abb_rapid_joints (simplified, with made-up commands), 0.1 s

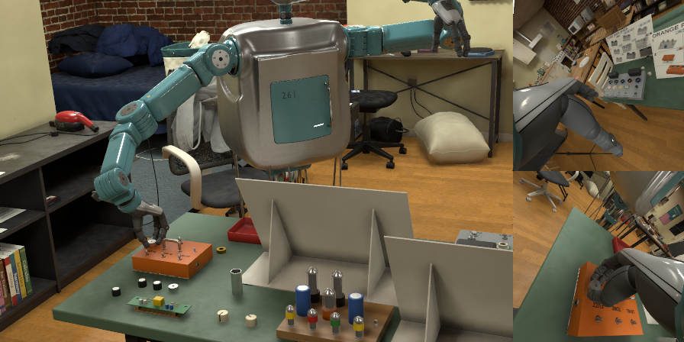R joints 13 63 -14 57 96 -99 -136, 274 -546 60, 1 0 -100, -33 94 0, 17, tips 14 31 124, 24 62 125, 6 62 125. L joints 94 66 -46 119 82 -105 47, 416 315 492, 0 0 -100, -100 0 0, 96, tips 15 12 123, 21 -106 124, 4 -106 125. Torso joints 388. Base. Camera 1996 -953 807, -88 37 -31, 41 91 -6
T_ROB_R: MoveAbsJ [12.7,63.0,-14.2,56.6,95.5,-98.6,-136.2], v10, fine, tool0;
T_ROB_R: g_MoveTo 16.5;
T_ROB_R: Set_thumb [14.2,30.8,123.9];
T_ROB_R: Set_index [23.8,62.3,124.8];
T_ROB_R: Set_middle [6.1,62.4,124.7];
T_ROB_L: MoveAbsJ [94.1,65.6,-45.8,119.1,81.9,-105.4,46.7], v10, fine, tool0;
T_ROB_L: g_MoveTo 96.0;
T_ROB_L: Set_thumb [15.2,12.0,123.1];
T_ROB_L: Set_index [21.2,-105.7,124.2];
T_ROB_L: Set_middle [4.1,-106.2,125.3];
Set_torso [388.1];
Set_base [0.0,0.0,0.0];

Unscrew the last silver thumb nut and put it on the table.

T_ROB_R: MoveAbsJ [22.0,61.0,-23.8,56.7,84.3,-106.2,-153.7], v400, fine, tool0;
T_ROB_R: g_MoveTo 1.2;
T_ROB_R: Set_thumb [17.2,40.8,120.9];
T_ROB_R: Set_index [22.9,57.5,123.5];
T_ROB_R: Set_middle [6.2,57.7,123.0];
T_ROB_L: MoveAbsJ [94.2,65.6,-45.7,119.2,82.0,-105.5,46.8], v10, fine, tool0;
Set_base [0.1,0.0,0.0];
